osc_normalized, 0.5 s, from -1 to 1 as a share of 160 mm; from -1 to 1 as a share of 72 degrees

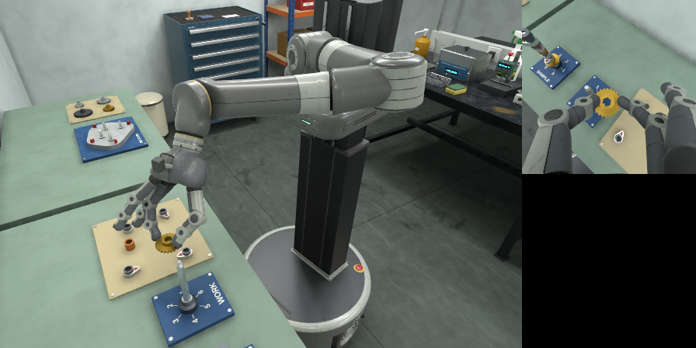R 651 157 1038, 54 26 -80, 43 -90 0, 29, tips 0 -28 176, 30 96 176, 0 25 179, -30 98 175. Base. Camera 848 678 1551, -54 -62 -58, -75 66 -1

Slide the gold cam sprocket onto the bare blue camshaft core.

[0.048, 0.292, 0.005, 0.003, -0.003, 0.006, 0.82, 0.000, 0.000, 0.000, 0.000, 0.000, 0.000, 0.000, 0.000, 0.000, 0.000, 0.000, 0.000, 0.000, 0.000, 0.000]
